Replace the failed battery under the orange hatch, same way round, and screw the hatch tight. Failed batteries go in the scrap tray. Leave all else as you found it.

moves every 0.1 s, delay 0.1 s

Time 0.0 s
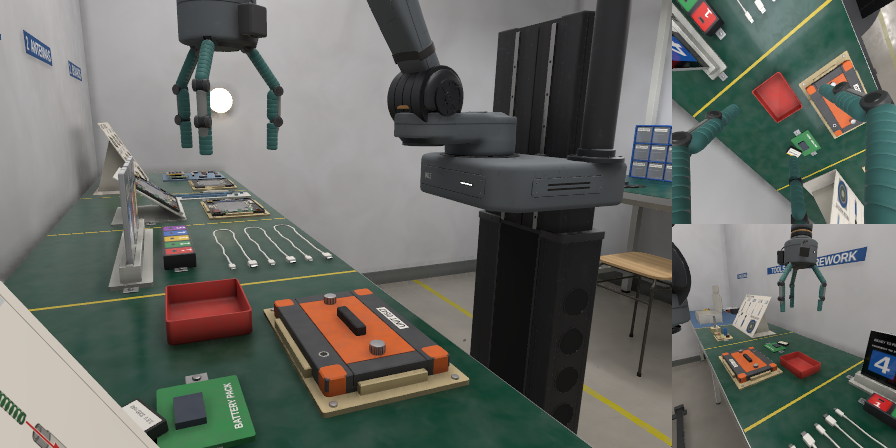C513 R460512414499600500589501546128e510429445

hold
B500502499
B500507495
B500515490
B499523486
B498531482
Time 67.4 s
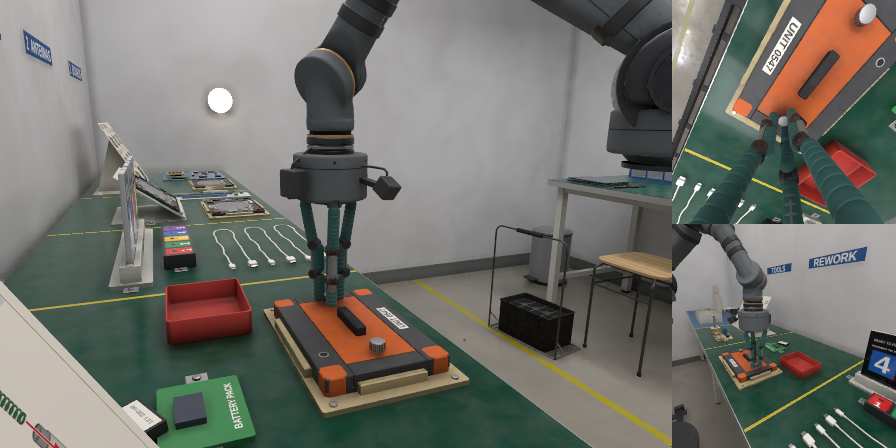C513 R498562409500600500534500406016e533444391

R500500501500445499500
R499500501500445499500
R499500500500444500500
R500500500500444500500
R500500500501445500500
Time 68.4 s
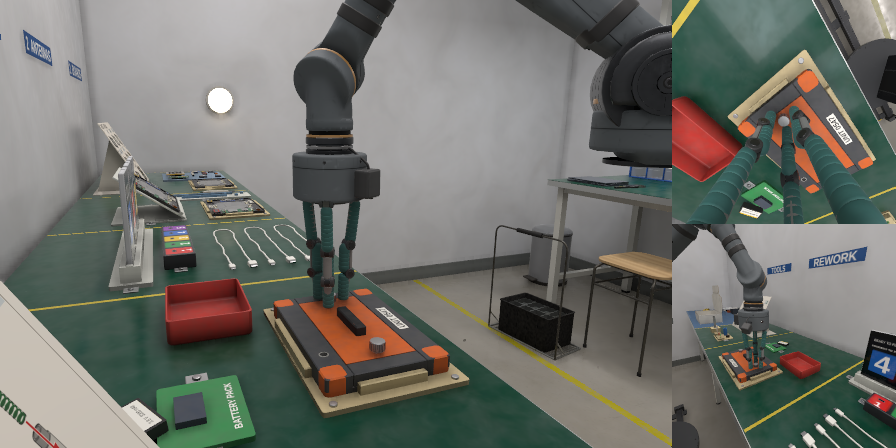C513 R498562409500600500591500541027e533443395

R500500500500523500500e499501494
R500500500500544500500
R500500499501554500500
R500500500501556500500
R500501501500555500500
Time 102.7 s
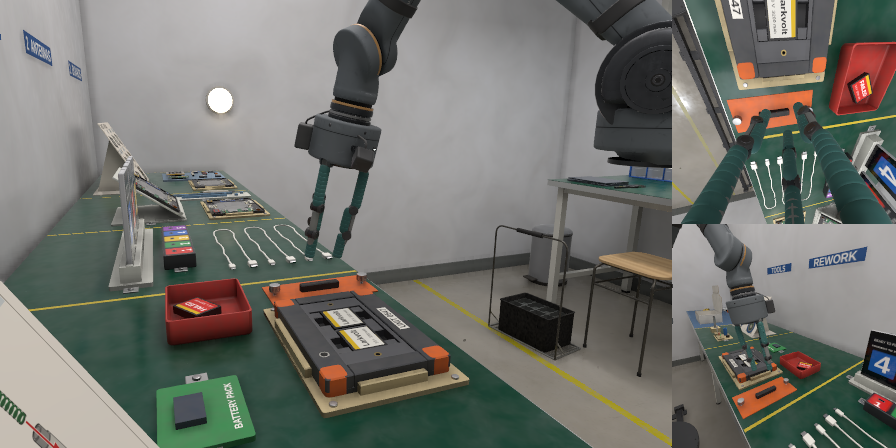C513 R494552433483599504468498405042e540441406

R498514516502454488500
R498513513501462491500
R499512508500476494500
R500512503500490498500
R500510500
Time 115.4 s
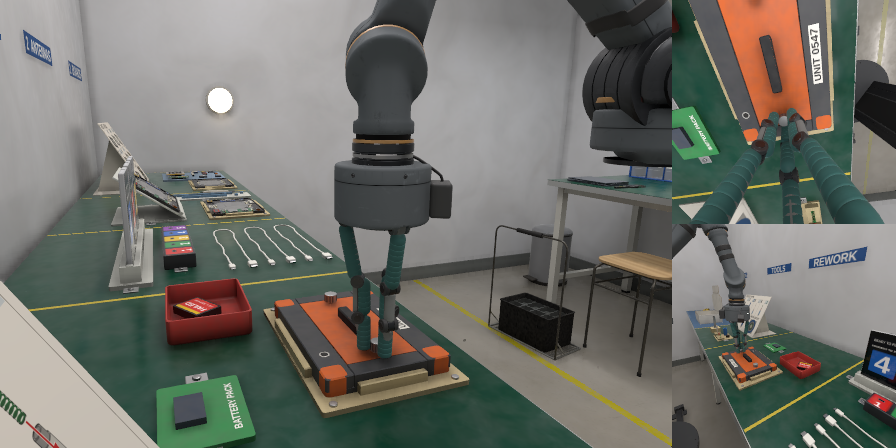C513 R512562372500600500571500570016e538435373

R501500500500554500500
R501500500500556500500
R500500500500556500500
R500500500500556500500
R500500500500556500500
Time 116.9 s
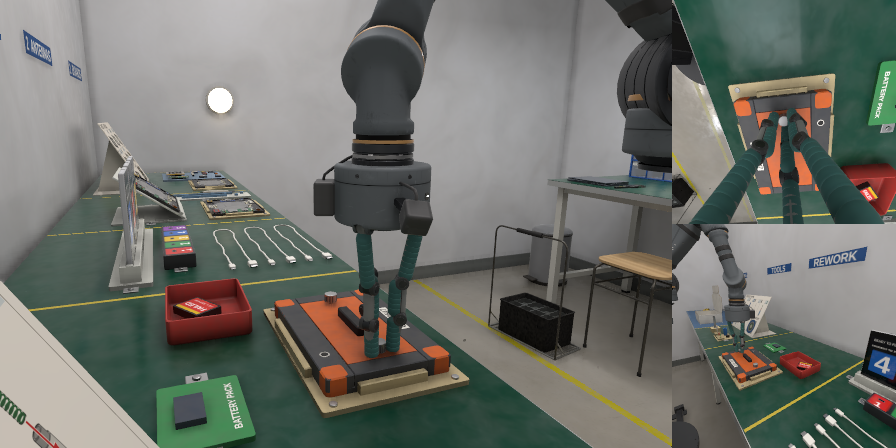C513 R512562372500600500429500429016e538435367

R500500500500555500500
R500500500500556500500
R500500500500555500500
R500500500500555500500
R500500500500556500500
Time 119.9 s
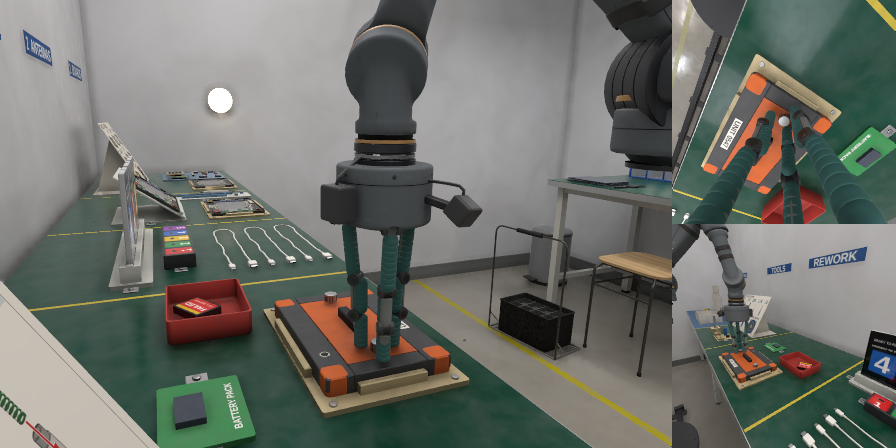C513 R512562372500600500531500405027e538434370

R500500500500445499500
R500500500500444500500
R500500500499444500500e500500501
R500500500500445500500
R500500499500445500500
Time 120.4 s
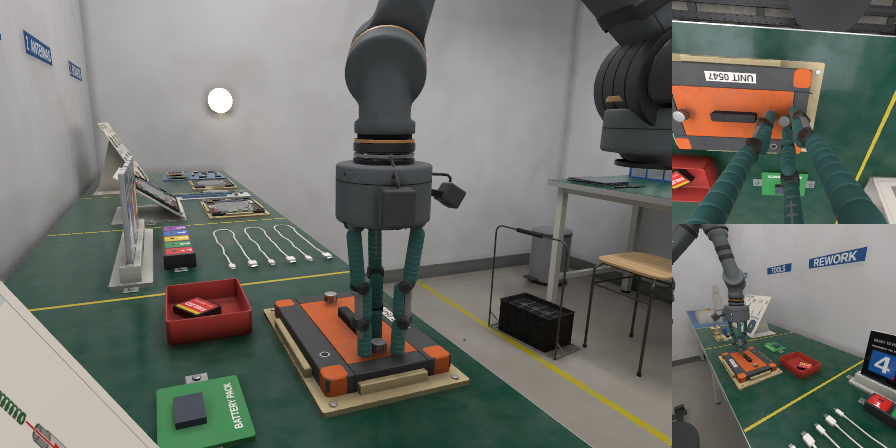C513 R512562372500600500598500480027e537435371

R500500500500444500500
R500500501500445500500
R500500500500445500500
R499500499500449500500
R499500500500468500500
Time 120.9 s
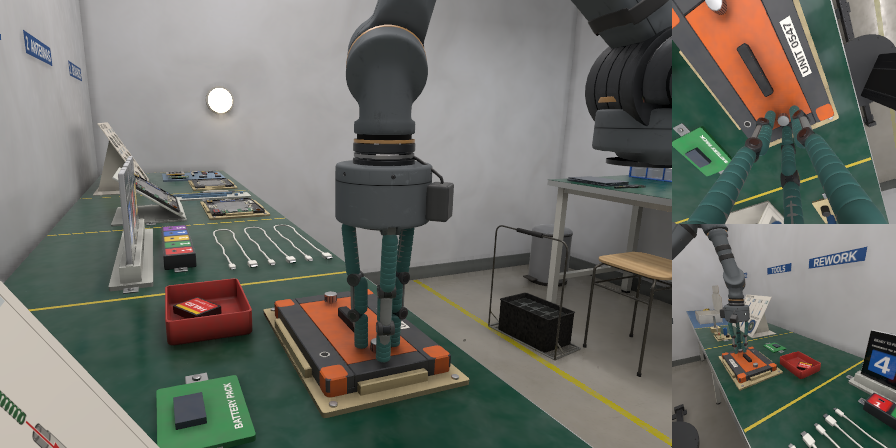C513 R512562372500600500568500573027e538435373

R500500500500489500500
hold
hold
R500500500500500500479
hold
hold
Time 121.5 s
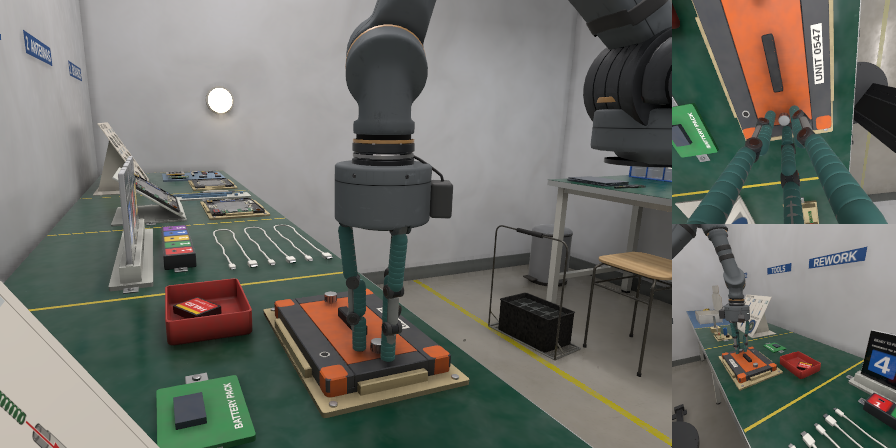C513 R512562372500600500560500580026e538435373

hold
R500500500
hold
hold
hold
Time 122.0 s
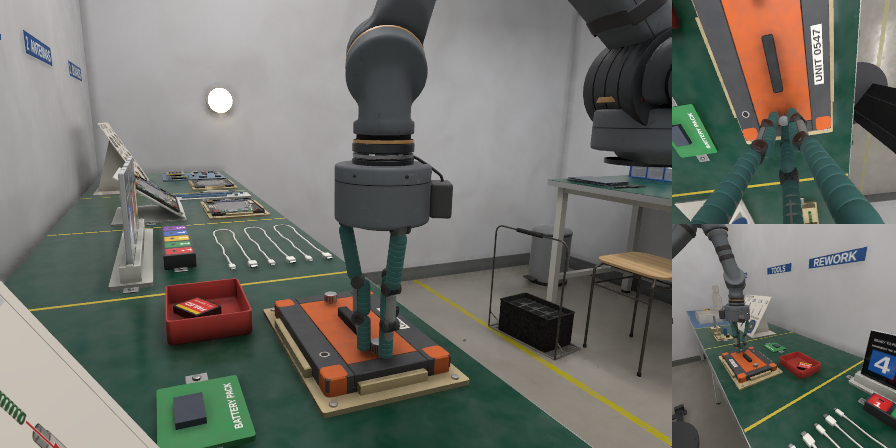C513 R512562372500600500560500580017e538435373

R500500500500504500500
R500500500500523500500
R500500500500544500500
R500500500500554500500
R500500500500555500500
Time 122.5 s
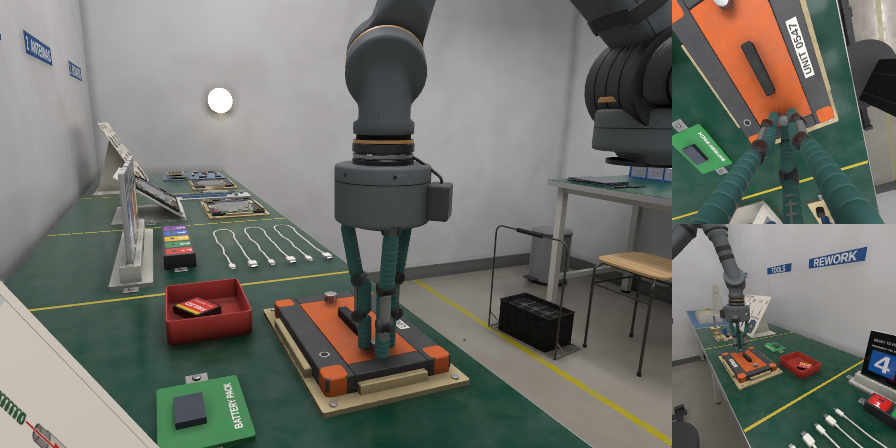C513 R512562372500600500589500545016e537435372

R500500500500555500500
R501500500500555500500
R501500500500555500500
R501500500500555500500
R501500500500555500500
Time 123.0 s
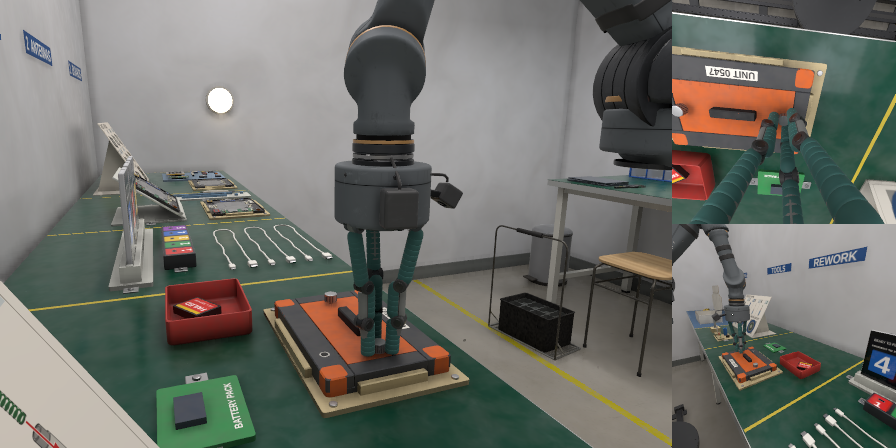C513 R512562372500600500584500446016e537435370

R501500500500556500500
R500500500500555500500
R500500500500555500500
R500500500500555500500
R500500500500555500500
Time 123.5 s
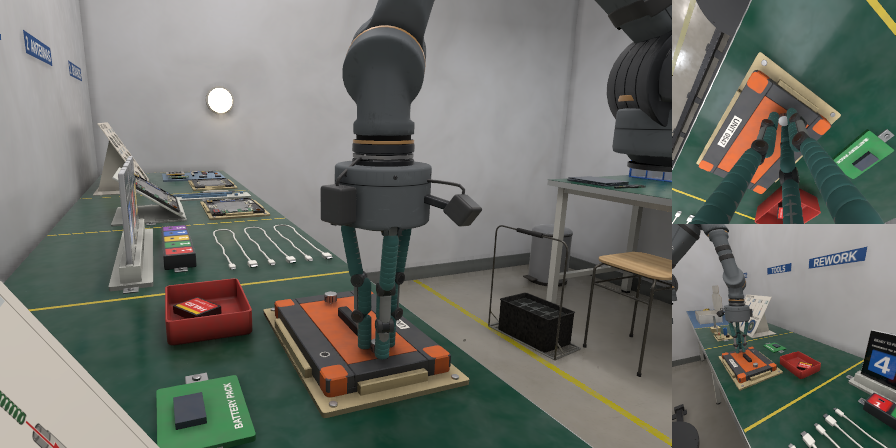C513 R512562373500600500495500400016e537435368

R500500500500555500500
R500500500500555500500
R500500500500556500500
R500500500500556500500
R500499500500555500500
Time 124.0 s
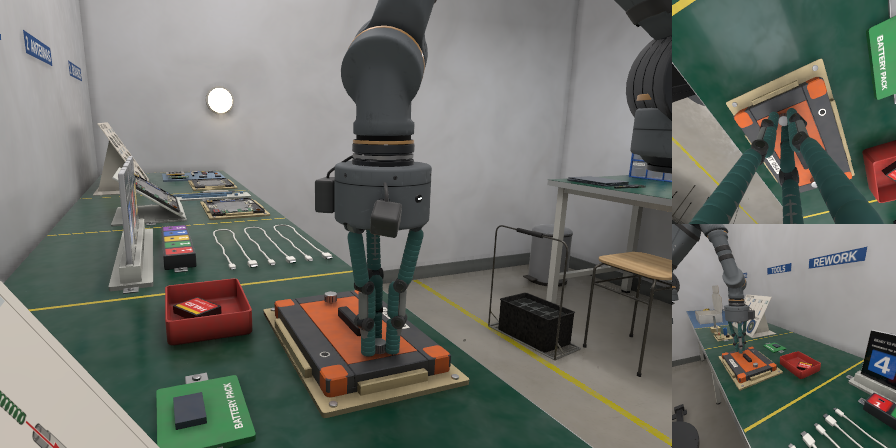C513 R512562373500600500411500455016e538436366

R500499500500554500500
R500499500500555500500
R500499500500556500500
R500499500500555500500
R500499500500555500500
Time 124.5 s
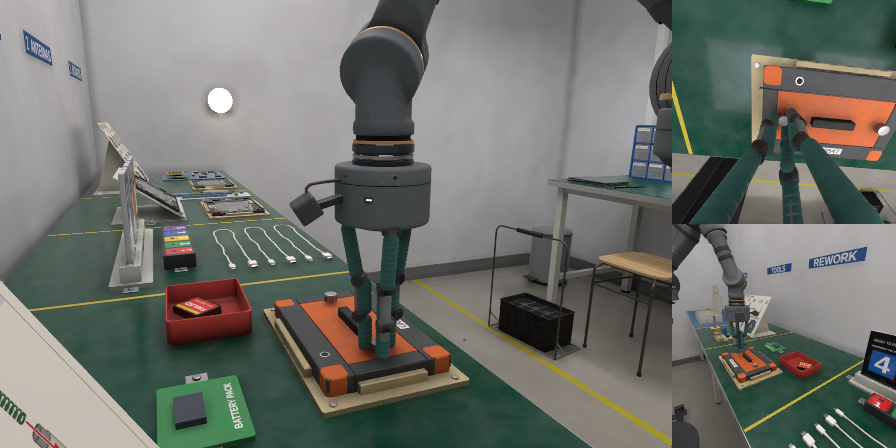C513 R512562373500600500416500554016e540437364

R500499500500555500500
R500499500500552500511
R500499500500532500500
R500499500500511500500
hold
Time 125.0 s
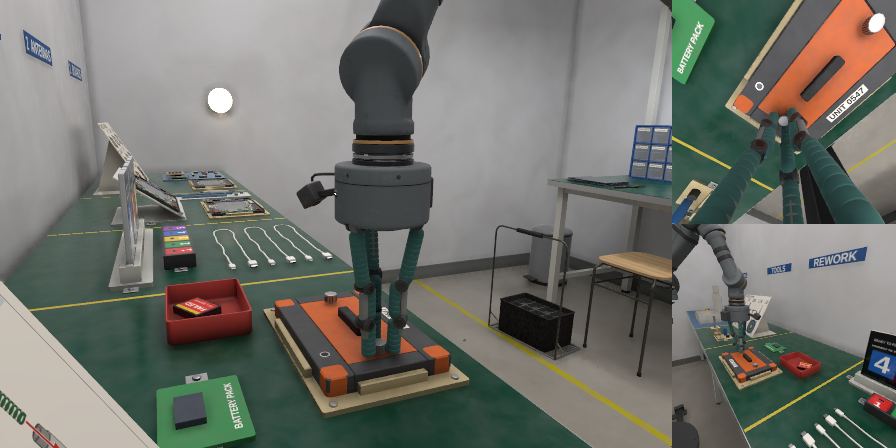C513 R512562373500600500481500598024e541438362

R500500500500496500500
R500500500500477500500
R500500500500456500500
R500501500500446500500
R500501500500445500500
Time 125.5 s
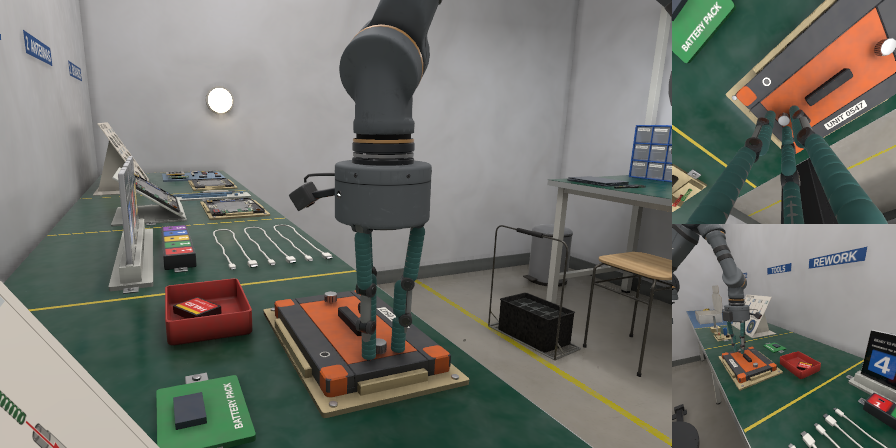C513 R512562373500600500441500581027e540437363

R500500500500445500500
R500500500500445500500
R500500500500444500500
R500500500499445500500
R500500500499445500500
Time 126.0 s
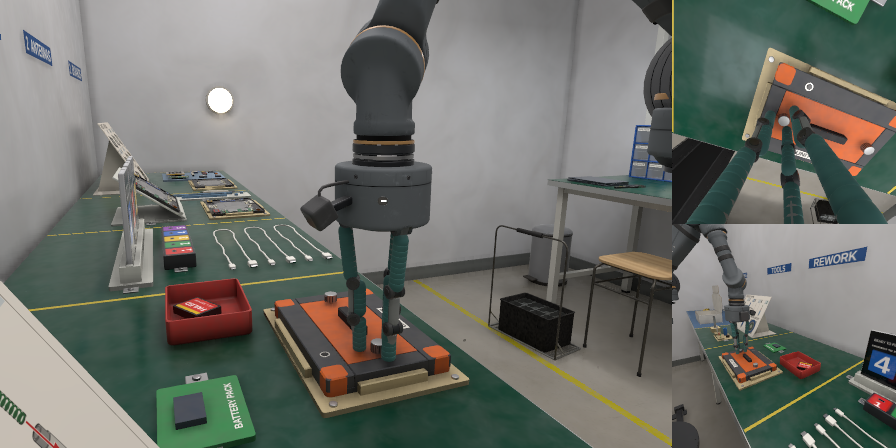C513 R512562372500600500401500488027e539436365

R500500500500445500500
R500500499500445500500
R500500499500445500500
R500500500500445500500
R500500501500445500500
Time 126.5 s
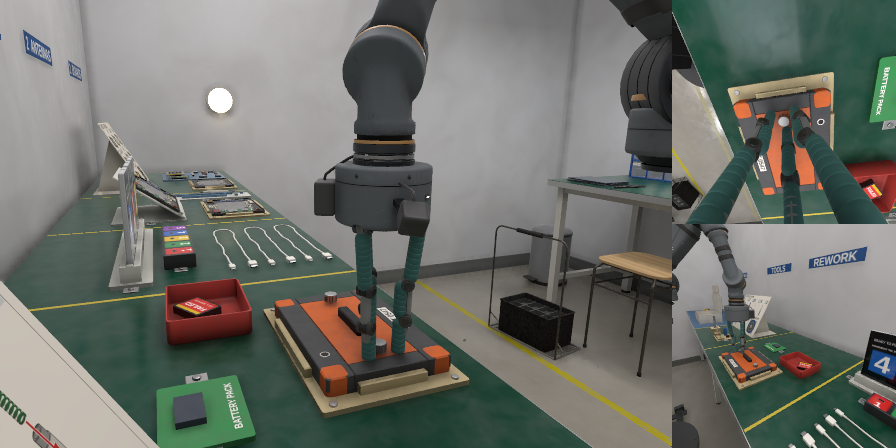C513 R512562372500600500460500408027e538435368

R500500500500445500500
R500500500500445499500
R500500500500445499500
R500500500499445500500
R500500500499445500500
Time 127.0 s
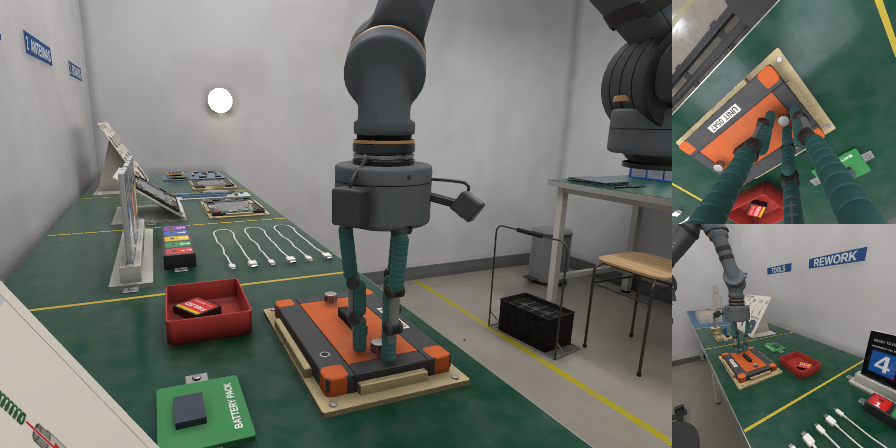C513 R512562372500600500560500420027e537435370

R500500500500446500500
R500500500500445500500
R500500500500444500500
R500500500500445500500
R500500500500449500500
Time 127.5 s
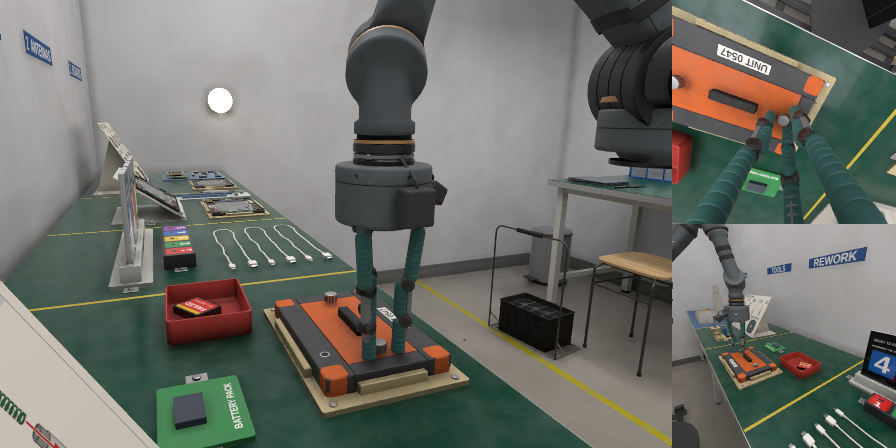C513 R512562372500600500599500511027e538435373

R500500500500468500500
R500500500500489500500
hold
R500500500500501500479
hold
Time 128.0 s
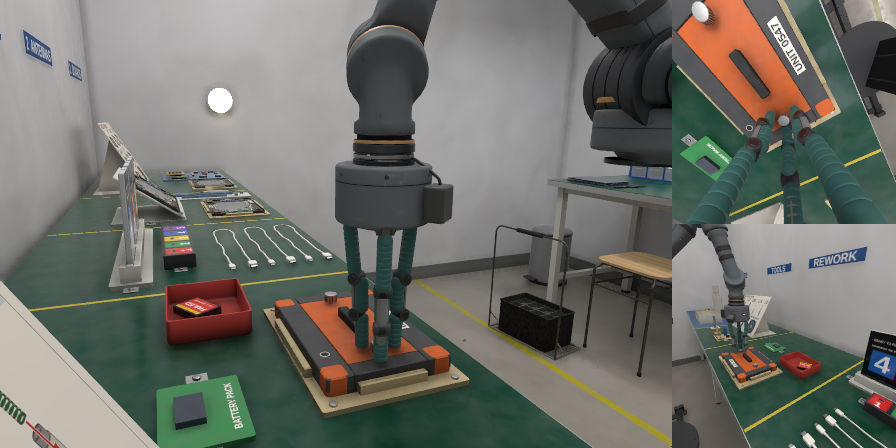C513 R512562372500600500587500548027e538435373

R500500500500500500500
hold
hold
hold
hold
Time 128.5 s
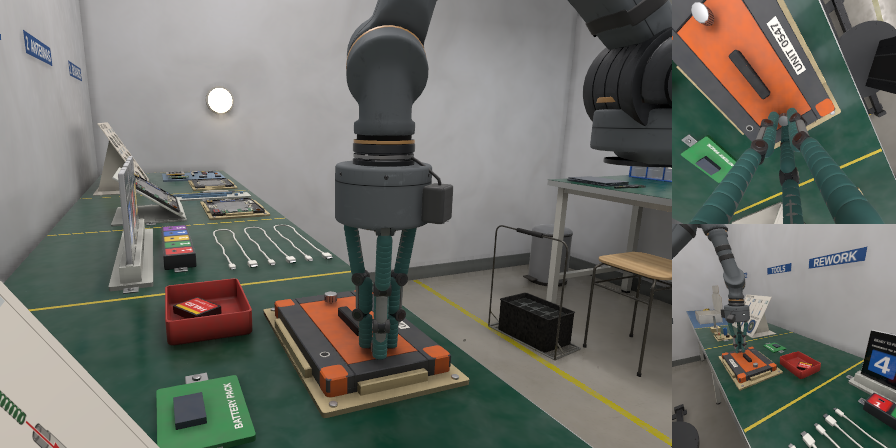C513 R512562373500600500588500548016e538435373

hold
R500500500500504500500
R500500500500523500500
R500500500500544500500e498499494
R500500500500553500500
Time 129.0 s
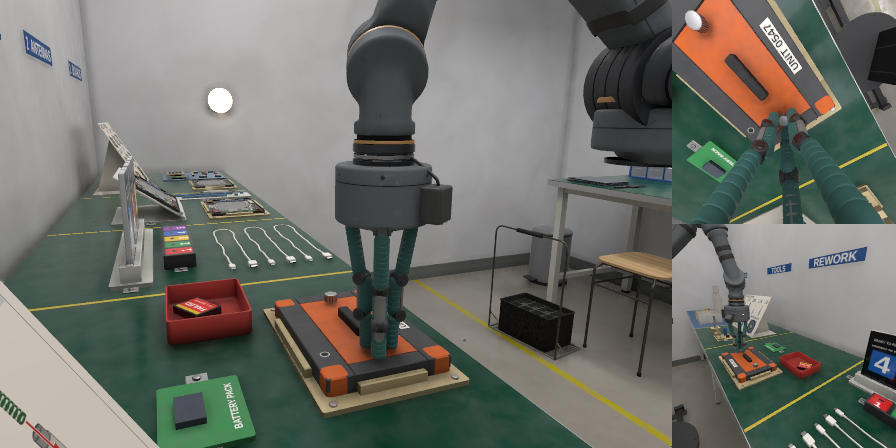C513 R512562373500600500597500526016e537435372

R500500499500555500500
R500500500500555500500
R500500500500555500500
R500500500500555500500
R500500500500555500500
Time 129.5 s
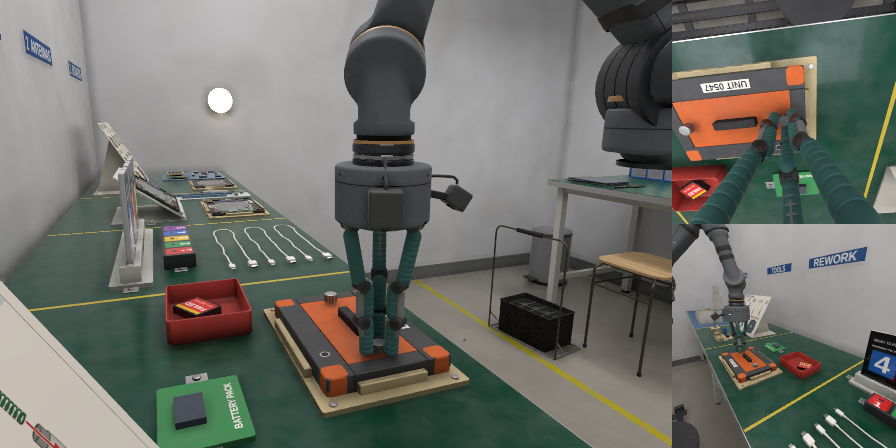C513 R512562373500600500571500429016e537435370

R500499499500555500500
R500499499500555500500
R500499500500555500500
R500499500500555500500
R500499500500555500500
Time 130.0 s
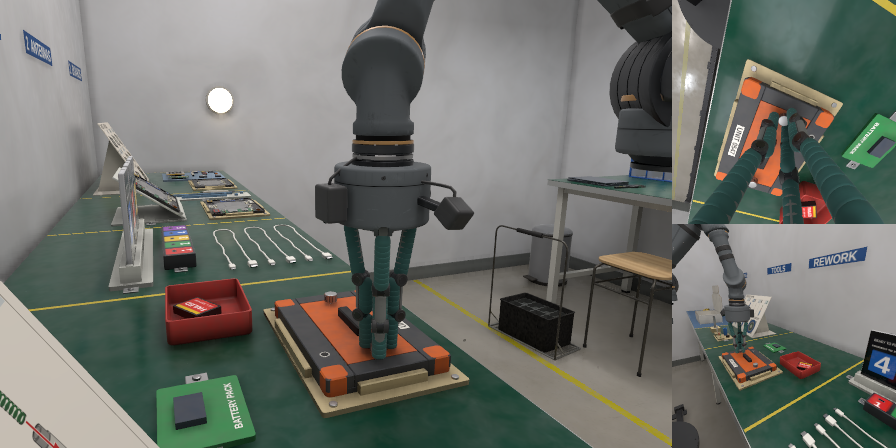C513 R512562373500600500475500403016e537435368

R500499500500556500500
R500499500500556500500
R500499500500555500500
R500499500500554500500
R500499500500555500500
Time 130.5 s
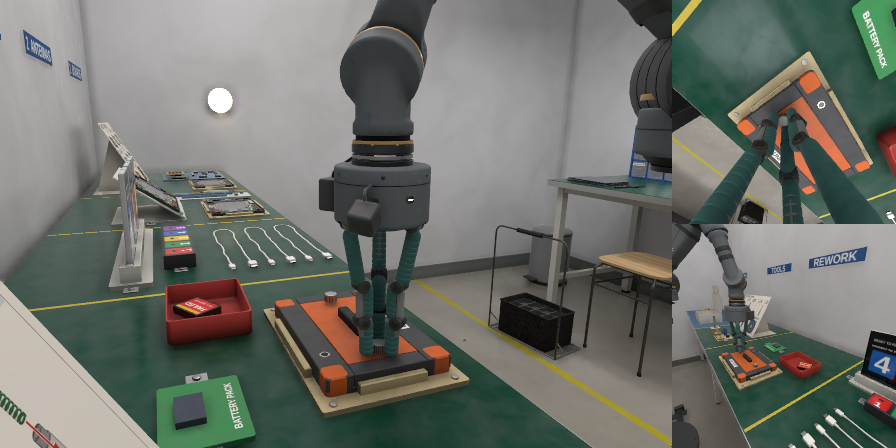C513 R512562373500600500404500474016e538436366

R500499500500556500500
R500499500500555500500
R500499500500555500500
R500499500500555500500
R500499500500555500500
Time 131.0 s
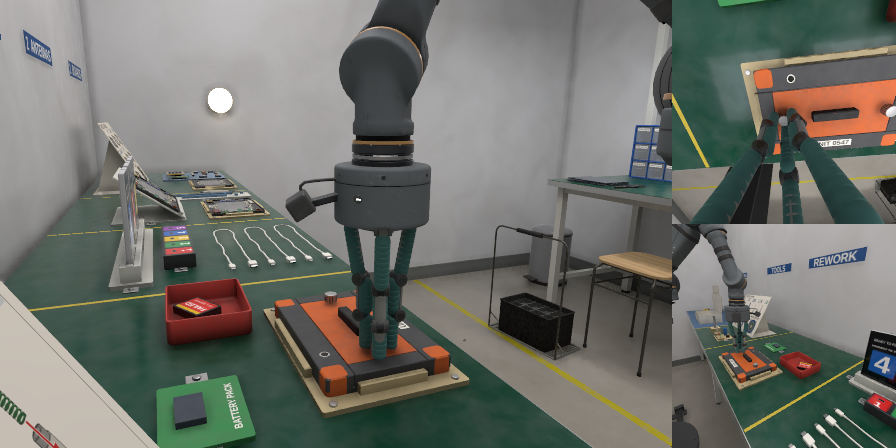C513 R512562372500600499429501571016e540437363

R500499500500552500500
R500499500500532500500
R500499500500511500500
hold
hold
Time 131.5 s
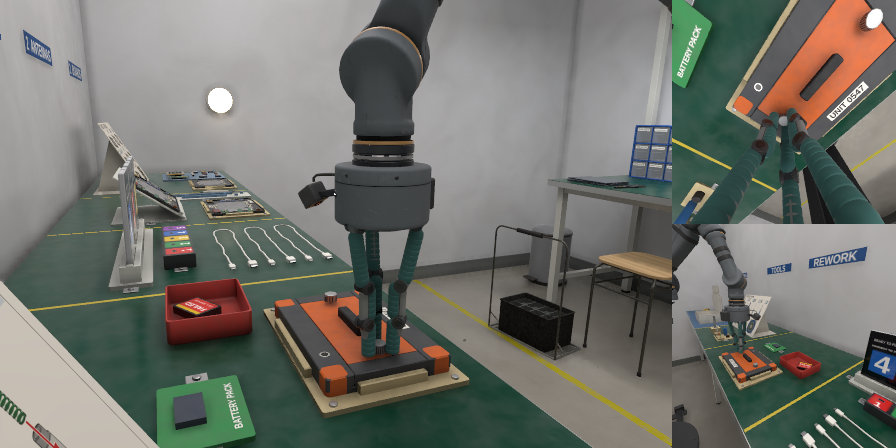C513 R512562372500600499482501598016e541438362

hold
hold
hold
R500498500
hold
hold
R501498500500500500511
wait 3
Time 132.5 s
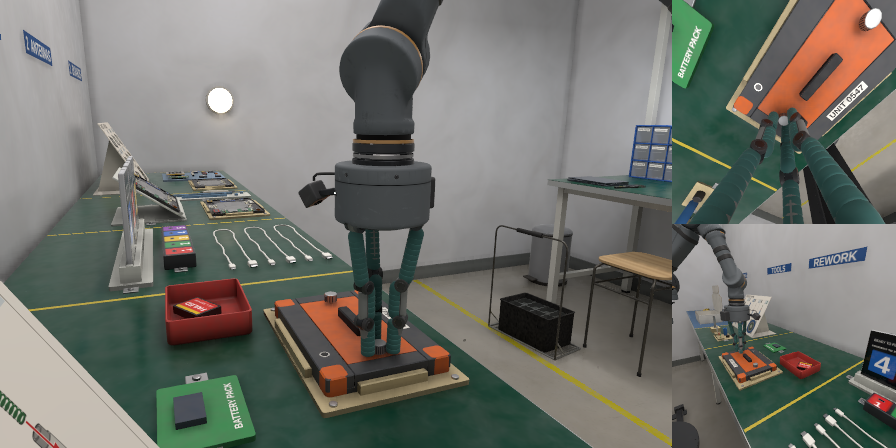C513 R512562372500600499482501598024e541437362

hold
hold
R500500500500487500500
R500500500500465500500
R500500500500450500500
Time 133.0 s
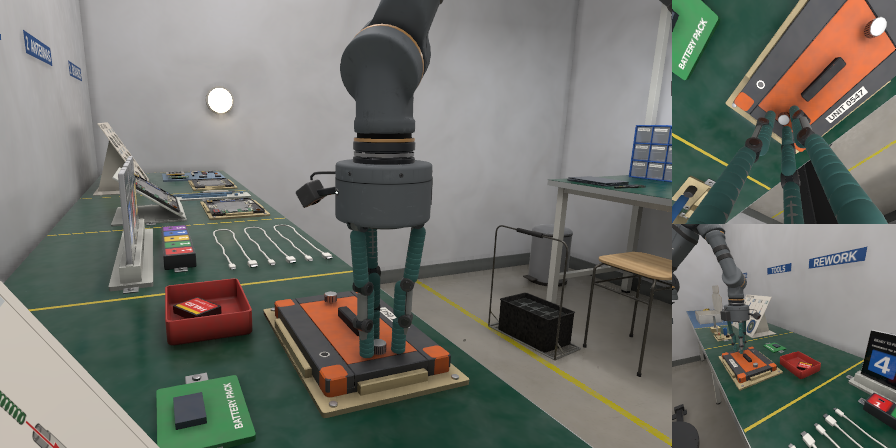C513 R512562372500600499458501591027e541437363

R500500500500445500500
R500500500500445500500
R500500500500445500500
R500500500500445500500
R499500500500445500500
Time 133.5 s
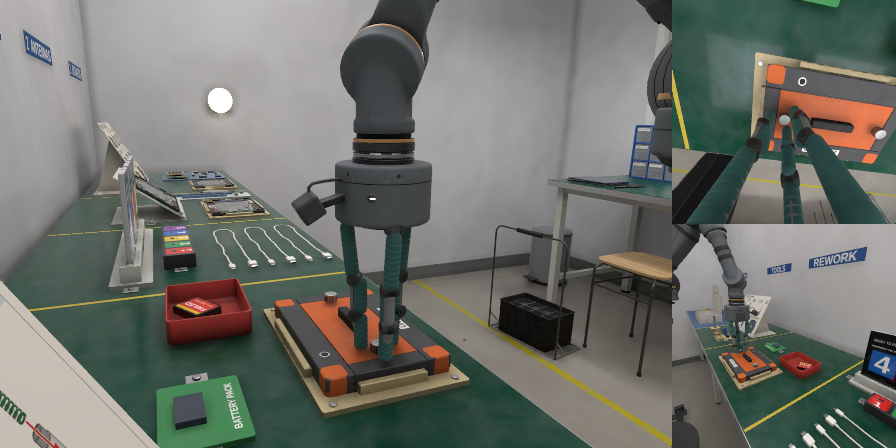C513 R512562372500600500401500510027e539436365

R500500500499445500500
R500500500499445500500
R500500500500444500500
R500500500500445500500
R500500500500446500500
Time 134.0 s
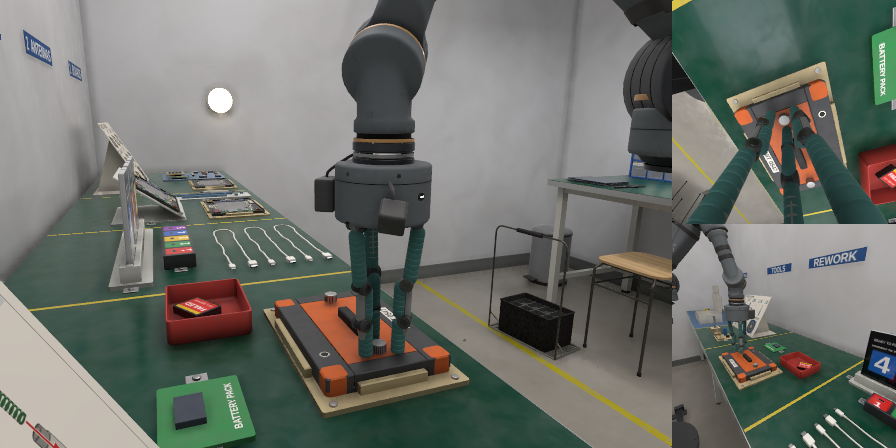C513 R512562372500600500442500419027e538435367

R500500500499445500500
R500500500499445500500
R500500500500445500500
R500500500500445500500
R500500500500444500500
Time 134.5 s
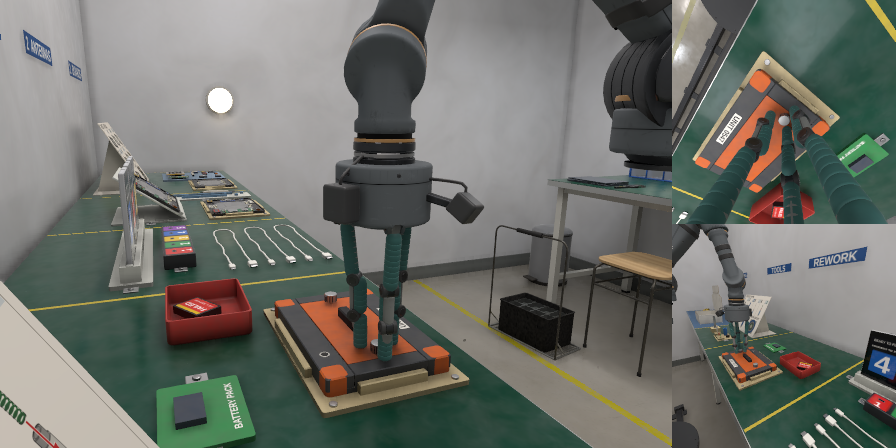C513 R512562372500600500541500409027e538434370

R500500500500444500500
R500500500500445500500
R500500500500446500500
R500500500500445500500
R500500500500445500500
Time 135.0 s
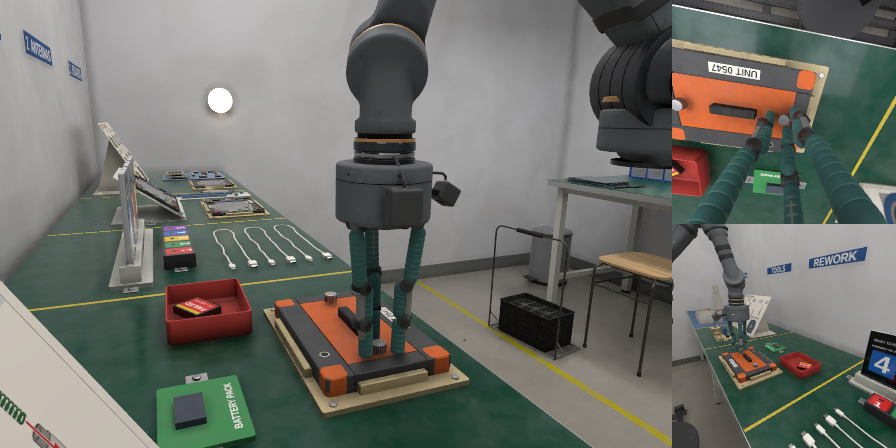C513 R512562372500600500600500490027e538434372

R500500500500445500500e499501501
R500500500500457500500
R500500499500479500500
hold
hold
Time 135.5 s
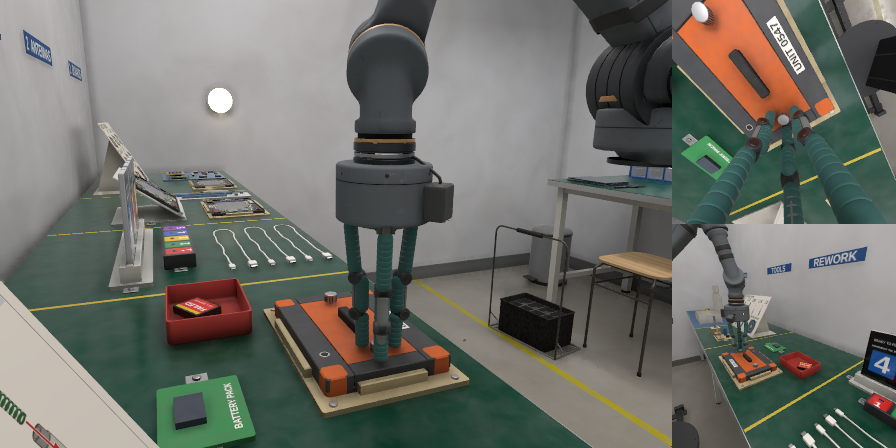C513 R512562372500600500587500548027e538434373

R500500500500500500479
hold
hold
hold
R500500500
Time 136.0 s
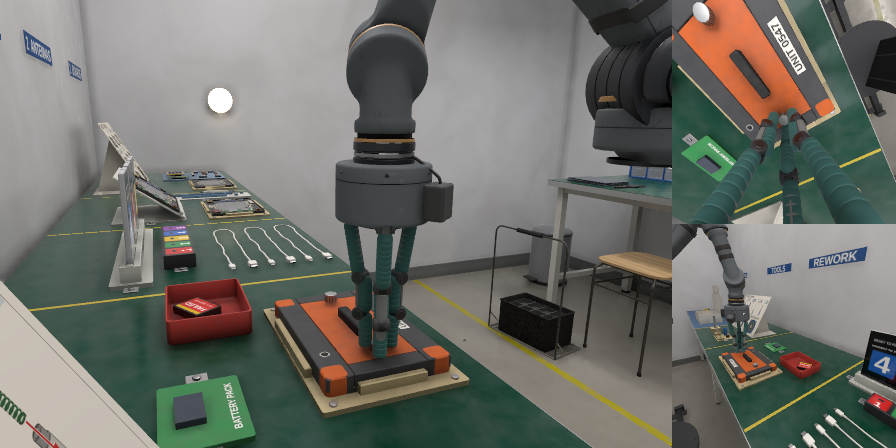C513 R512562372500600500587500548017e538434373

hold
hold
hold
R500500500500513500500
R500500500500535500500
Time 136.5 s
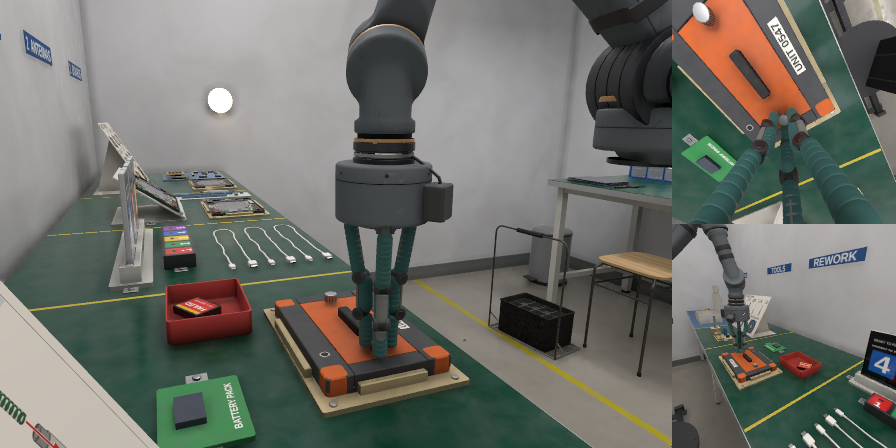C513 R512562372500600500591500542016e538434373

R500500500500550500500
R500500500500555500500
R500500500500556500500
R500500500500555500500
R500500500500555500500
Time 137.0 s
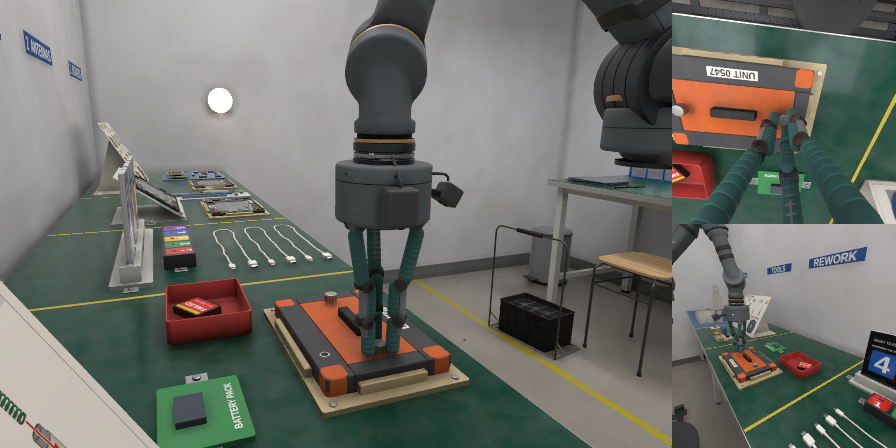C513 R512562373500600500584500446016e537434370

R500500500499555500500
R500500500499556500500
R500500500500555500500
R500500500500555500500
R500500500500555500500
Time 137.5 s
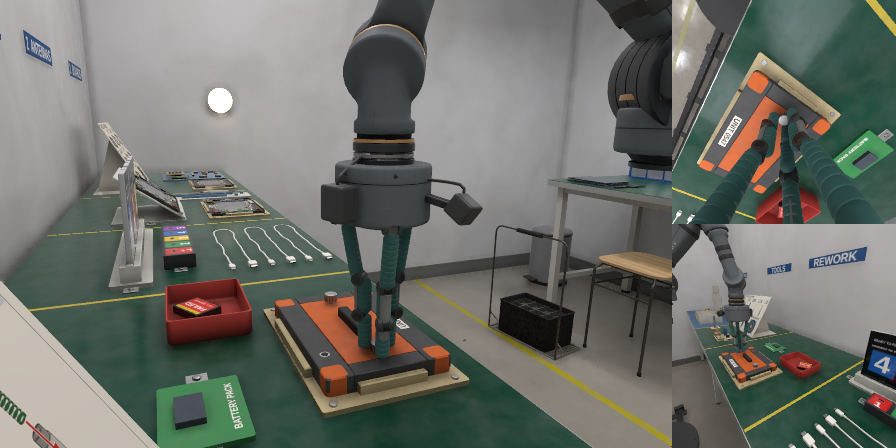C513 R512562373500600500495500400016e538435368

R500500500500555500500
R500500500500556500500
R500500500500555500500
R500500500500554500500
R500500500500555500500
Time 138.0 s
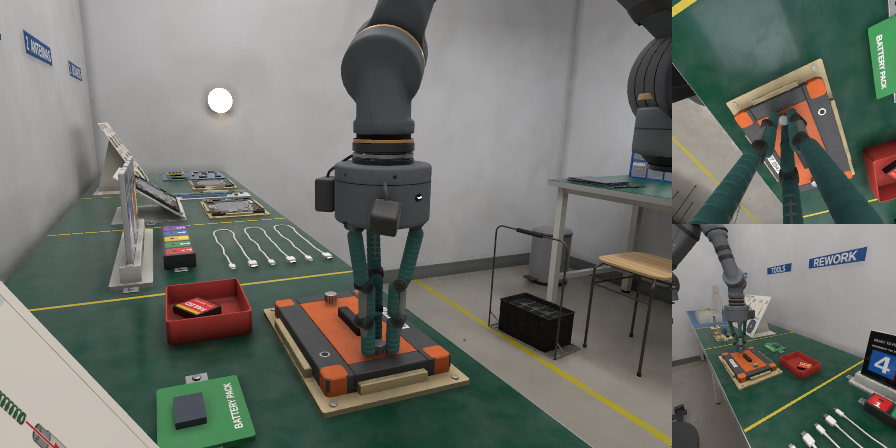C513 R512562373500600500411500455016e538435366

R500500500500555500500
R500500500500555500500
R500500500500555500500
R500500500500555501500
R500499500500555501500
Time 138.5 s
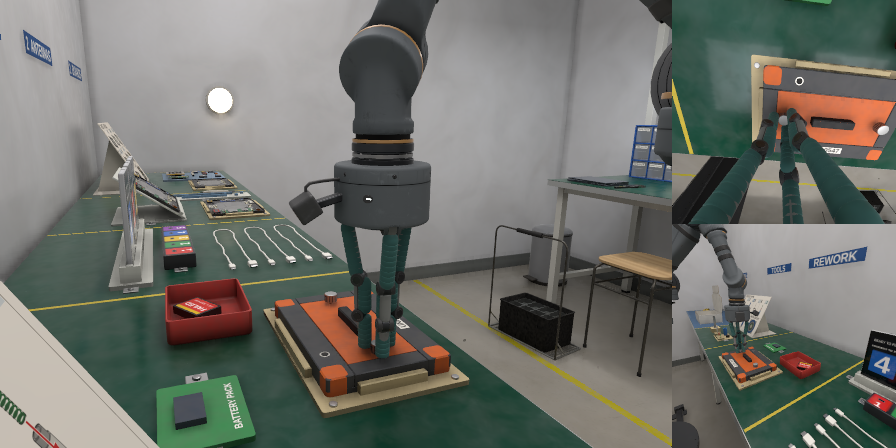C513 R512562373500600500416500555016e540437364

R500499500500555500500
R500499500500555500500
R500499500500543500511
R500499500500520500500
R500499500500505500500
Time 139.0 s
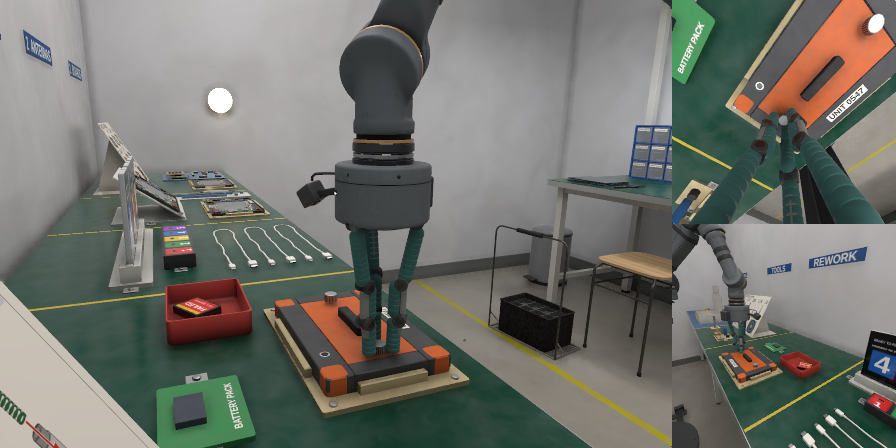C513 R512562373500600500481500598020e541437362

hold
hold
hold
R500500500500487500500
R500500500500465500500
R500500500500450500500
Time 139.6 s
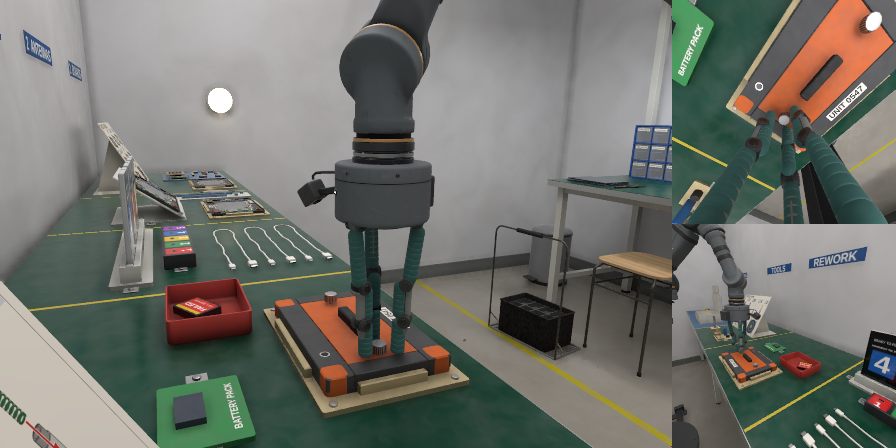C513 R512562372500600500467500594027e541437362

R500501500500445500500
R500501500500444500500
R500500500500445500500
R500500500500445500500
R500500500499445500500
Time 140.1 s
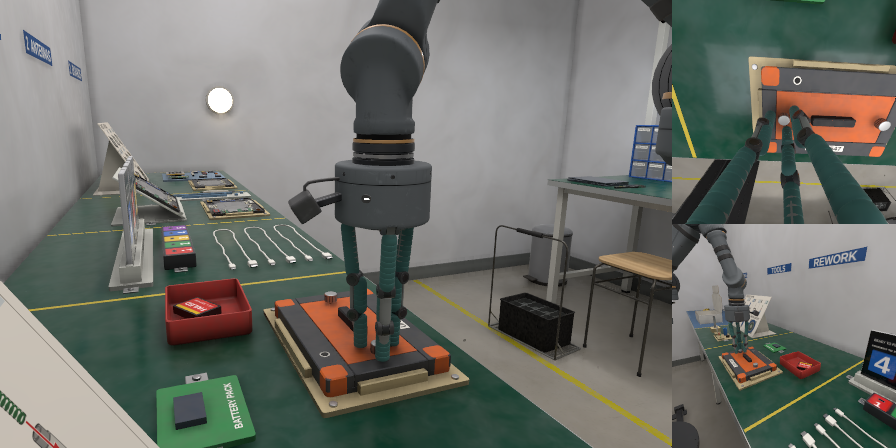C513 R512562372500600500402500520027e539436364

R500500500499445500500
R500500500500445500500
R500500500500445500500
R500500500500445500500
R500500500500445500500
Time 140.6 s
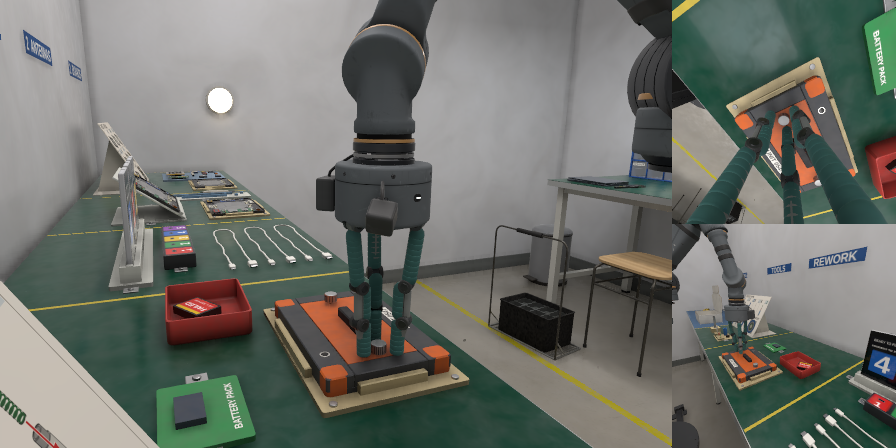C513 R512562372500600500433500425027e538435367

R500500500500445500500
R500500500500445500500
R500500500500445500500
R500500500500445500500
R500500500500445499500
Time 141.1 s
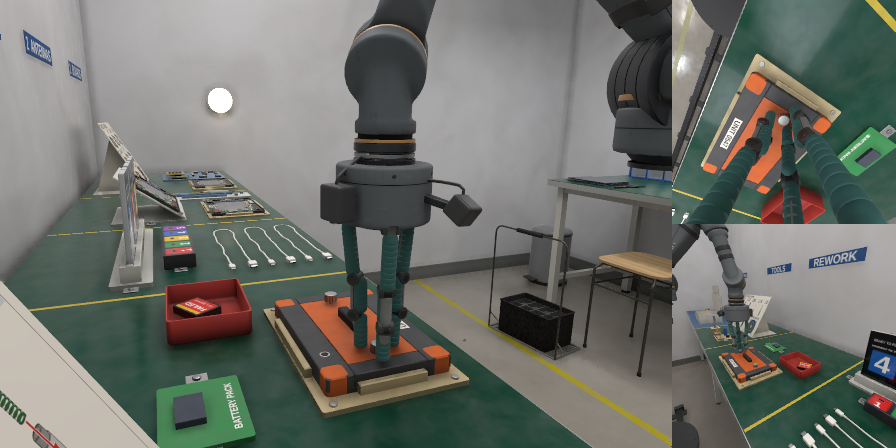C513 R512562372500600500532500405027e537434369

R500500500500446499500
R500500500500445500500
R500500500500444500500
R500500500500445500500
R500500500500445500500
